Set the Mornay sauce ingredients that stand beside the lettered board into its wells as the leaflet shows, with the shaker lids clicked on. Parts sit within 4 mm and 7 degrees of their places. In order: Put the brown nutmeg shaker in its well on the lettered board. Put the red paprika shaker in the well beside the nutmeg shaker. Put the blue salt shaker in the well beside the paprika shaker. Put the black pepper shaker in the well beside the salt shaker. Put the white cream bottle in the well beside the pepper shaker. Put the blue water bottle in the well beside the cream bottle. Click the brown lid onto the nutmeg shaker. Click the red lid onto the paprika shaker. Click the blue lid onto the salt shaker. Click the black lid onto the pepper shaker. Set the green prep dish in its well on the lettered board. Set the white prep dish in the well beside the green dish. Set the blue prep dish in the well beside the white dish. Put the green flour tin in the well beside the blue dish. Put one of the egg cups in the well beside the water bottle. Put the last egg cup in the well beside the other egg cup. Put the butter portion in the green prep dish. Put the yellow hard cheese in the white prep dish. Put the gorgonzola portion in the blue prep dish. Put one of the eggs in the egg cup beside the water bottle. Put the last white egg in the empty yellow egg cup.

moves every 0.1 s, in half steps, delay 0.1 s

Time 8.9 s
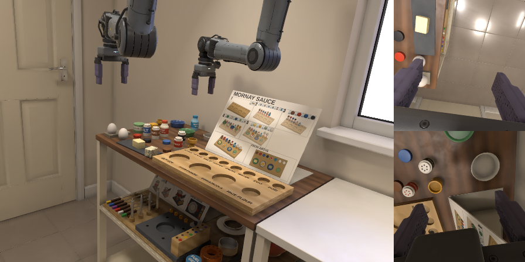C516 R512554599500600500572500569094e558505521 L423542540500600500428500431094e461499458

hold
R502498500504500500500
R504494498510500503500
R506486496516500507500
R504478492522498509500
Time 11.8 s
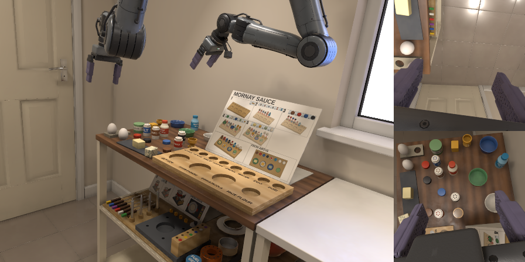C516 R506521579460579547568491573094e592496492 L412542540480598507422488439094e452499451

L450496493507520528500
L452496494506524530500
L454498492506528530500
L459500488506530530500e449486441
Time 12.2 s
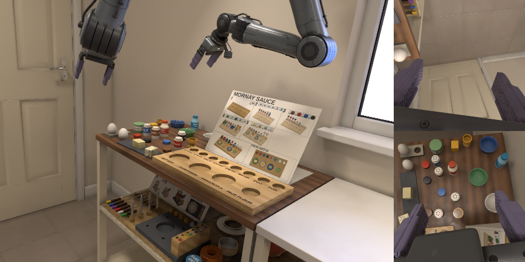C516 R506521579460579547568491573094e592496492 L401541539460590517416472453094e440497441

L463502484504532530500
L471506478503536528500
L475510471501540526500
L484518461499540524500
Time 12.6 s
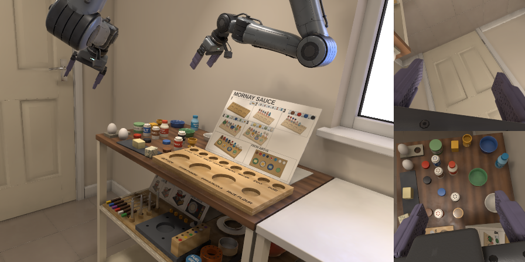C516 R506521579460579547568492573094e592496492 L394542534448580531415454476094e428492426

L492524452495542522500e446452427
L499530440493542518500e446444425
L504534426491542514500e452440425
L510538414490540507500e460436426
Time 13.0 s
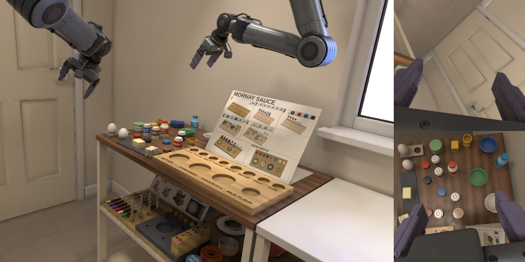C516 R506522579460579547568492573094e592497492 L394549520449574544419442506094e416480410

L517540401488540503500e466430426
L522540387486538501500e470424426
L525540373484534497500e476422431
L529538361482530495500e483420433
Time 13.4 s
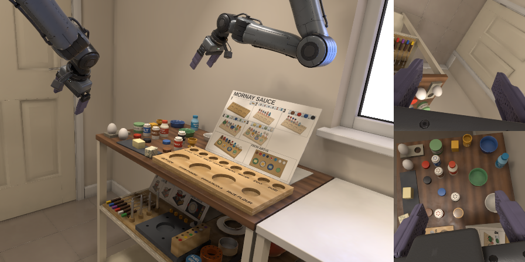C516 R506522579460579547568492573094e592497492 L398557495462579549425443534094e410464394

L534536348480528491500e489416437
L538532336479524489500e495416442
L541526326477520489500e501418446
L547520318475516487500e507420450
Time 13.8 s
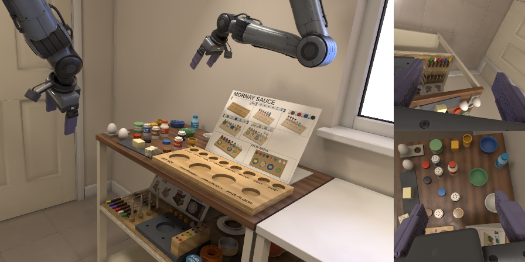C516 R506522579460579547568492573094e592496492 L406564459477588541430456556094e408445381

L552510314473512487500e510422456
L554502314473508487500
L555494323475506487500
L557486333475506489500
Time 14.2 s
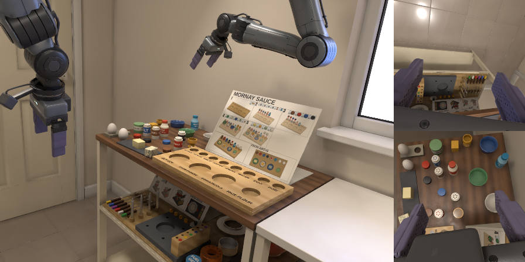C516 R506521579460579547568492573094e592497492 L418565418488597523431475568094e412429372

L556476349477504489500
Re502498502 L555472367479500489500e519446479
L548472386482500491500e519456483
L543474408486500493500e517466487
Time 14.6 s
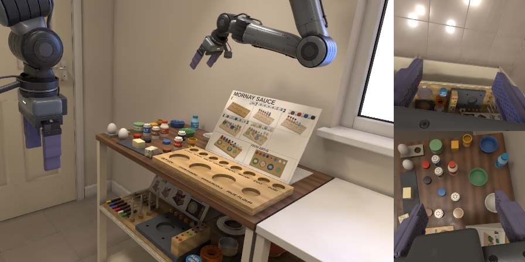C516 R506521579460579547568492573094e592496492 L430559388496600508431491572094e416417367

L538476424486500493500e512468491
L527480445490498495500e508474494
L518486465494498498500e506484496
L511492483496500498500
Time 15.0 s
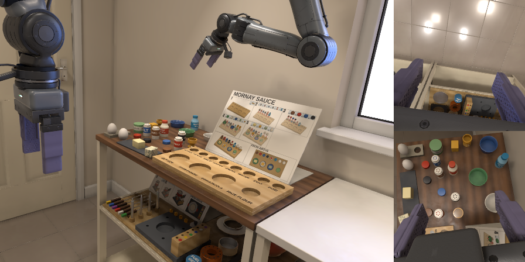C516 R506522579460579547568492573094e592496492 L436554375499600501430499572094e418411366

L502498494
hold
hold
L500500500
B500500498
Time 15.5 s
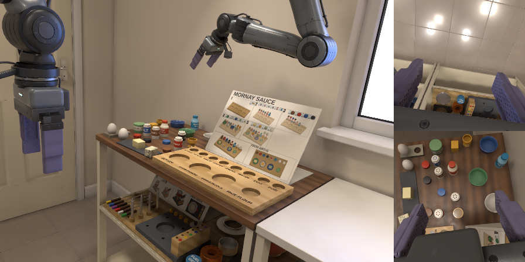C516 R506521579460579547568491573094e592496492 L437554374500600500430500572094e418411366

B500501494
B500502489
B500503484
B500503479
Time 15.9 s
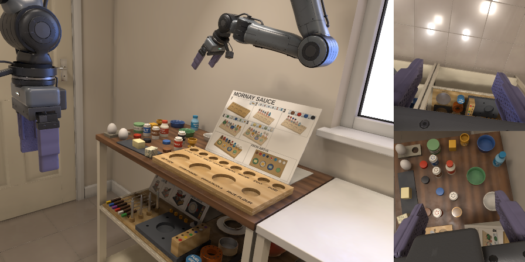C516 R510521579462579548570491571094e593496489 L433554377500600500433500574094e414411369

B500504474
B500505469
B500505464
B500506459
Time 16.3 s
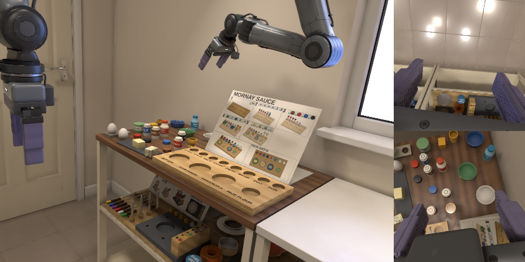C516 R519522578466579551577492564094e593496481 L424554384500600500440500580094e404411378

B500507455
B500508451
B500508447
B500508443
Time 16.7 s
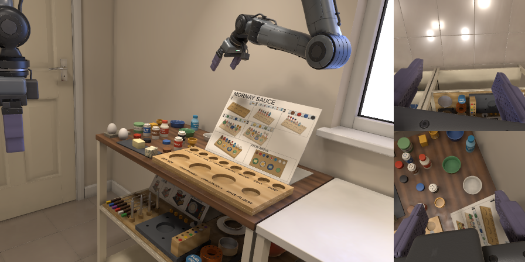C516 R533521576474579556585492551094e592496468 L410554398500600500453500588094e390411395

B500509438
B500510435
B500510432
B500511430
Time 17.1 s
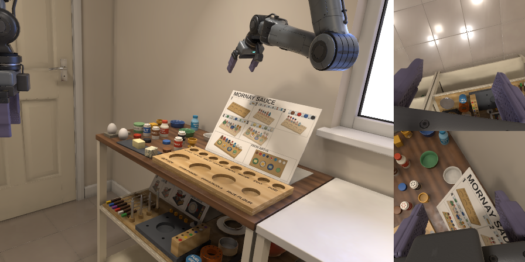C516 R552521569486579560594492533094e588496452 L396554419500600500471500596094e376411421

B500511427
B501512424
B501512422
B500512421
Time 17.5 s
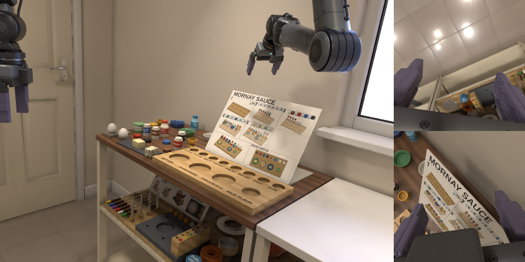C516 R572521557500579561599492510094e580496434 L385554448500600500494500600094e365411453

B500512419
B500513417
B501513416
B501513416
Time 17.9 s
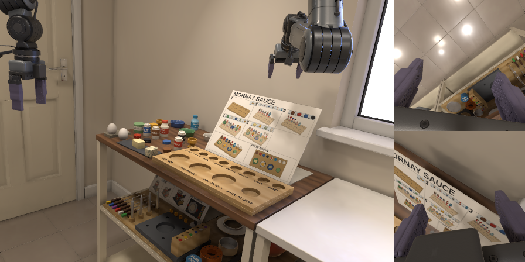C516 R589522538516579559599492485094e566496418 L381554480500600500520500598094e363411491

B500512416
B500512416
B500513416
B501513417
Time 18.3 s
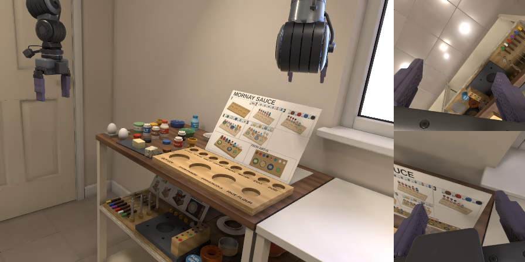C516 R602521515531579553591492460094e548496405 L386554513500600500545500590094e371411528

B501513418
B500512419
B500512421
B500512423
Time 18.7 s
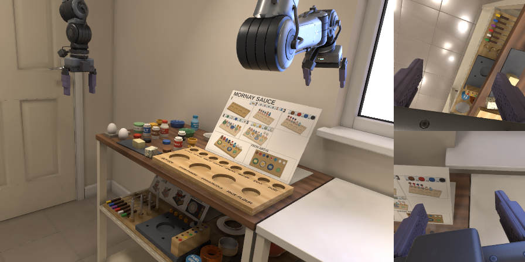C516 R607521491543579544578492438094e528496398 L398554543500600500565500576094e388411561

B501511425
B501511428
B500511431
B500510433
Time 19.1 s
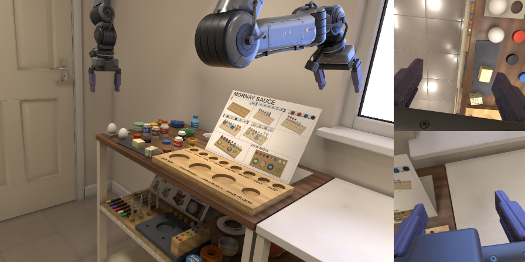C516 R608521469552579533562492422094e509496396 L415554567500600500581500559094e409411586

B500509436
B500509440
B500509445
B500508448
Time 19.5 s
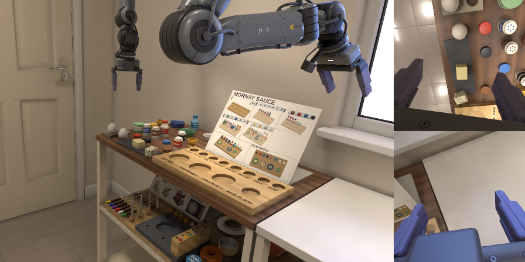C516 R604521451557579523547492412094e493496398 L433554583500600500590500543094e431411603

B500507452
B500506456
B500506461
B500505466
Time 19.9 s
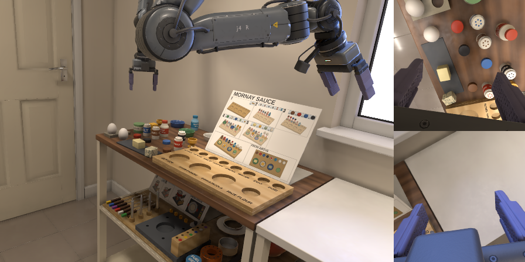C516 R599521438560579515534492406094e482496400 L448554592500600500595500530094e449411613

B500505471
B500504475
B500503480
B500502486
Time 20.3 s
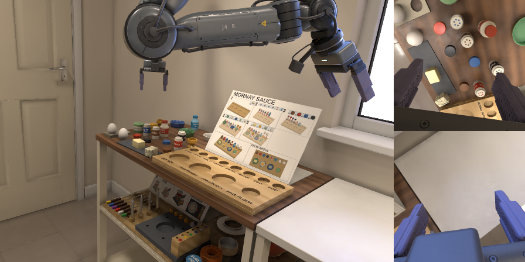C516 R595521431561579510527492404094e476496403 L457554597500600500598500522094e459411617

B500501491
hold
hold
hold
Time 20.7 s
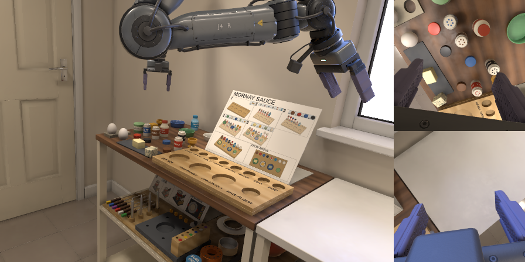C516 R594521429561579509525491404094e475496403 L459554598500600500598500521094e462411618

hold
hold
R500508500e500508500 L500508500e500508500
R500522500e500522500 L500522500e500522500
R500536500e500536500 L500536500e500536500
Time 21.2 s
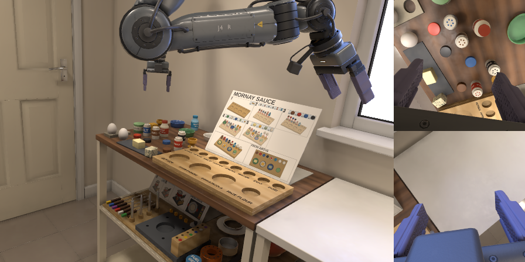C516 R594524429561579509525491404094e475498403 L459556598500600500598500521094e462413618

R500546500e498540500 L500546500e502548502
R500552500e498540498 L500552500e504552502
R500546500e498540498 L500546500e502546500
R500540500e500540500 L500540500e500540500
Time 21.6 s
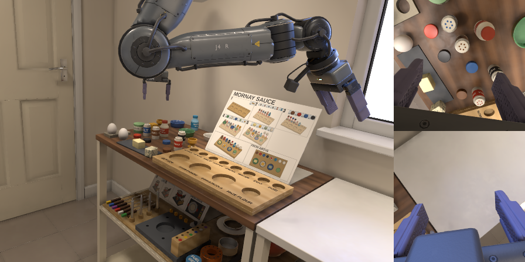C516 R594535429561579509525491404094e475507403 L459567598500600500598500521094e462424618

R500538500e500540500 L500538500e500538500
R500530500e502540502 L500530500e496530498
R500516500e502532502 L500516498e494516498
L500504500
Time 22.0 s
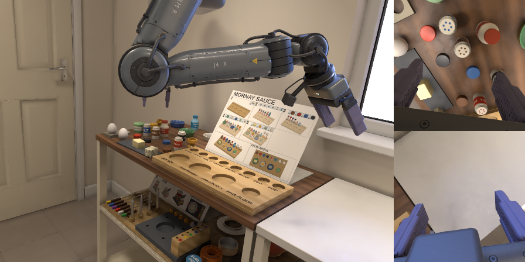C516 R594541429561579509525491404094e475516403 L459573597500600500598500521094e462430618

R500500500
hold
hold
L502516500500500500462
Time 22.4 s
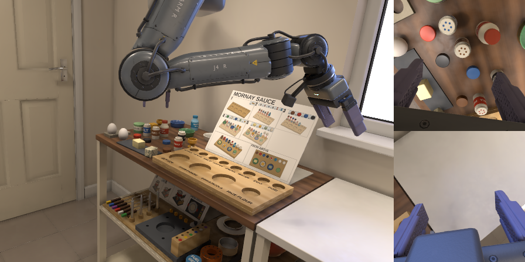C516 R594541429561579509525491404094e475516403 L459573597500600500598500521094e461430618

L504532500
L504550500
L504564502
L506566500
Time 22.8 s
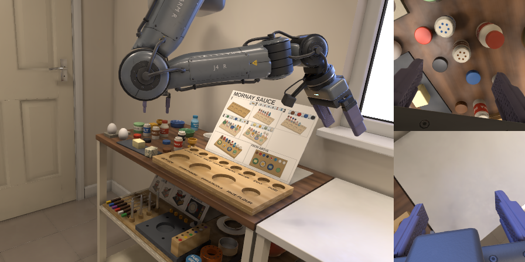C516 R594541429561579509525491404094e475516403 L459584598500600500598500521085e465441619

L506560500
L504544502
L502526502
L500512502
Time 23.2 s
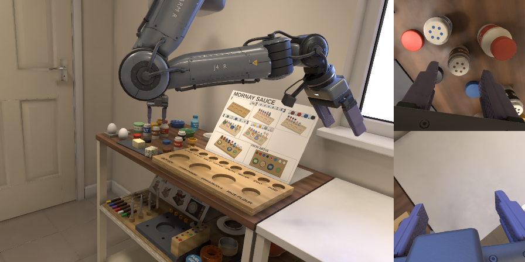C516 R594541429561579509525491404094e475516403 L460594598500600500598500521056e469452619

hold
hold
hold
L500520500
L500542500
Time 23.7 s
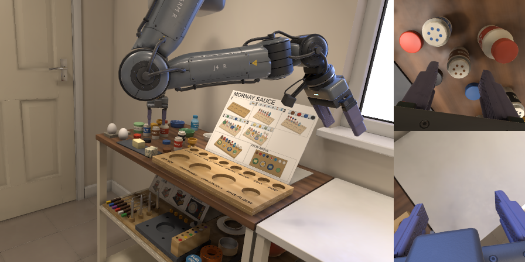C516 R594541429561579509525491404094e475516403 L460595598500600500598500521056e470454619

L500550498
L500546500500500500470
L500532500
L500516500
